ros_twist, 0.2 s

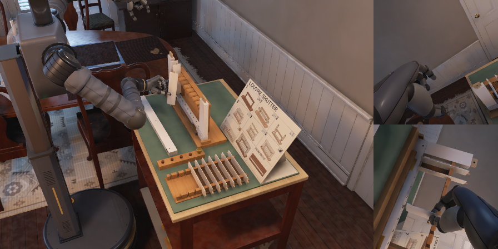R 544 -6 187, 76 -49 -43, 55 83 3, 0, tips 15 39 124, 16 55 125, 7 45 63, -10 42 56, -22 42 51. L 517 285 493, 35 2 -94, -94 -5 -35, 43, tips 15 -7 124, 15 -86 125, 6 -43 74, -10 -40 66, -22 -39 59. Base. Camera 47 -1435 1191, 30 72 -63, 92 -39 -1

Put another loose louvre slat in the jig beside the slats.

right_twist: {linear: {x: 0.032, y: 0.117, z: -0.019}, angular: {x: -0.19, y: -0.47, z: 0.52}}
right_gripper: {position: 0.000}
right_thumb: {thumb_x: 0.000, thumb_y: 0.000, thumb_z: 0.000}
right_index: {index_x: 0.000, index_y: 0.000, index_z: 0.000}
right_middle: {middle_x: 0.000, middle_y: 0.000, middle_z: 0.000}
right_ring: {ring_x: 0.000, ring_y: 0.000, ring_z: 0.000}
right_little: {little_x: 0.000, little_y: 0.000, little_z: 0.000}
left_twist: {linear: {x: 0.000, y: 0.000, z: 0.000}, angular: {x: 0.00, y: 0.00, z: 0.00}}
left_gripper: {position: 0.043}
left_thumb: {thumb_x: 0.000, thumb_y: 0.000, thumb_z: 0.000}
left_index: {index_x: 0.000, index_y: 0.000, index_z: 0.000}
left_middle: {middle_x: 0.000, middle_y: 0.000, middle_z: 0.000}
left_ring: {ring_x: 0.000, ring_y: 0.000, ring_z: 0.000}
left_little: {little_x: 0.000, little_y: 0.000, little_z: 0.000}
cmd_vel: {linear: {x: 0.000, y: 0.000}, angular: {z: 0.00}}
